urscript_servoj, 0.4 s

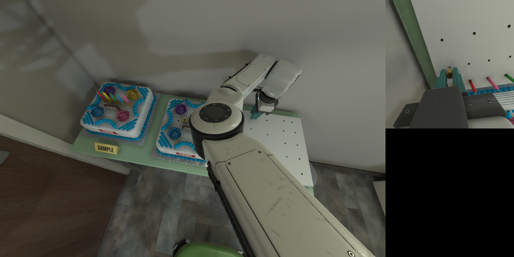R joints -38 67 91 67 -69 -80 59, 882 -14 42, 0 0 -100, -100 1 0, 17. Torso joints 506. Base. Head 10 64. Camera 503 206 580, 43 8 -90, 17 -99 0
servoj([-0.6594, 1.1702, 1.5939, 1.1732, -1.2071, -1.3997, 1.0258])
rq_move(208)
set_torso([0.506])
set_base([0.000, 0.000, 0.0000])
set_head([0.1728, 1.1164])

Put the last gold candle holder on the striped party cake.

servoj([-0.7983, 1.2513, 1.5608, 1.3291, -1.2601, -1.5060, 1.0362])
rq_move(214)
